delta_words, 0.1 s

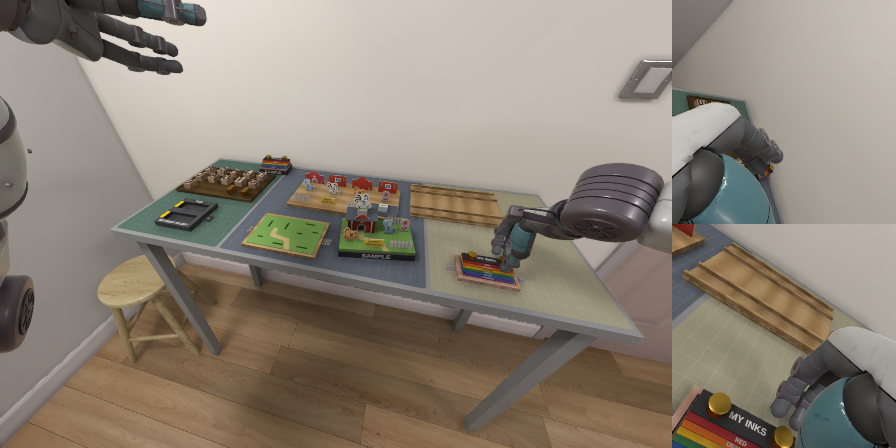R 389 408 397, 0 100 -1, 31 1 95, 30, tips 23 34 153, 34 86 155, 9 84 154. L -227 7 443, 72 21 66, 69 -33 -64, 119, tips 21 14 152, 30 -130 154, 6 -130 154. Base. Camera 453, 0 62 79, 100 0 0

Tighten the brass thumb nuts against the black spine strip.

R right 0 close 2t499500500i500497500m500499500 L right 0t500500500 B500500500
